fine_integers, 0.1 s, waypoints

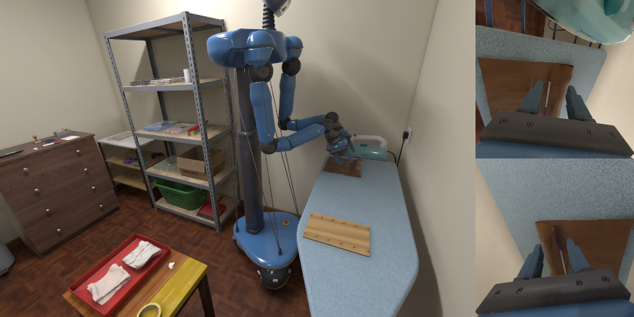R 460 9 945, 50 6 -87, -87 -1 -50, 47. L 457 155 946, 50 -4 -87, 87 2 50, 47. Base. Camera 535 -1164 1476, -50 76 -41, 85 52 -8
45996,875,94520,-19348,18766,-4530,4673,45742,15489,94561,19043,19219,4656,4679,0,0,0

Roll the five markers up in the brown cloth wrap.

46465,1250,94872,-20041,19465,-3056,5573,46525,14845,95102,19716,19941,3071,5579,-15,25,11
